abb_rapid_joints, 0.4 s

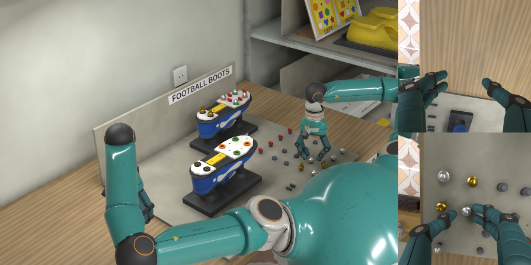R joints 113 84 -70 119 -78 91 -148, 458 -242 45, 0 -1 -100, 87 49 -1, 28, tips 0 -23 146, 12 22 146, -12 22 146. L joints 141 122 -83 114 -68 112 49, 349 458 177, 0 -1 -100, 91 41 0, 62, tips 0 40 145, 12 -39 146, -12 -39 147. Torso joints 333. Base. Camera -741 850 1076, 76 -42 -50, -51 -86 -5
T_ROB_R: MoveAbsJ [113.3,84.3,-70.4,118.7,-78.3,90.7,-147.8], vmax, fine, tool0;
T_ROB_R: g_MoveTo 27.8;
T_ROB_R: Set_thumb [0.0,-23.0,145.6];
T_ROB_R: Set_index [11.5,21.8,146.5];
T_ROB_R: Set_middle [-11.5,22.0,146.2];
T_ROB_L: MoveAbsJ [141.4,122.5,-82.9,113.7,-67.7,112.1,49.0], vmax, fine, tool0;
T_ROB_L: g_MoveTo 62.3;
T_ROB_L: Set_thumb [0.0,40.4,145.1];
T_ROB_L: Set_index [11.5,-39.1,146.4];
T_ROB_L: Set_middle [-11.5,-38.9,146.6];
Set_torso [332.9];
Set_base [0.0,0.0,0.0];

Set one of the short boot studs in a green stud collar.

T_ROB_R: MoveAbsJ [112.2,84.0,-70.8,119.0,-79.4,89.6,-147.6], vmax, fine, tool0;
T_ROB_R: g_MoveTo 27.5;
T_ROB_R: Set_thumb [0.0,-22.9,145.6];
T_ROB_R: Set_index [11.5,22.2,146.5];
T_ROB_R: Set_middle [-11.5,22.3,146.3];
T_ROB_L: g_MoveTo 62.8;
T_ROB_L: Set_thumb [0.0,40.6,145.1];
T_ROB_L: Set_index [11.5,-39.4,146.4];
T_ROB_L: Set_middle [-11.5,-39.3,146.6];
Set_base [0.2,-0.2,0.0];
